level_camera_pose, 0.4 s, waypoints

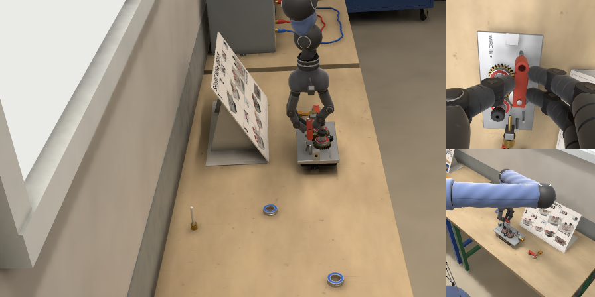R 166 976 1695, 0 100 0, -100 0 8, 13, tips 0 -18 176, 15 18 177, -15 17 177. Base. Camera 1124, -4 52 85, 100 8 0
R542744674500600500400500508013t500500500i500500500m500500500 B500500500

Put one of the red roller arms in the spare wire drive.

R541746673500600499400500508000t500510496i500492497m500492497
